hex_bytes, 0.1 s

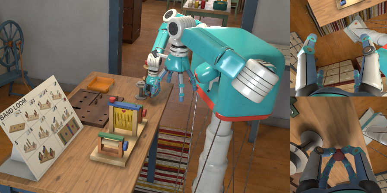R 89 857 1699, -1 100 1, 9 1 -100, 20, tips 0 -16 121, 17 0 121, 0 17 121, -16 0 121. L 130 482 1010, 0 100 0, -22 0 98, 126, tips 0 73 123, 73 0 123, 0 -73 123, -73 0 123. Base. Camera 915, 3 46 89, 100 -6 0

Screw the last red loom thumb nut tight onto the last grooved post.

7DA8D17597F5805687F67800800800800800800800800800800800800800800800800800800000800800800800800800800800800800800800800800800
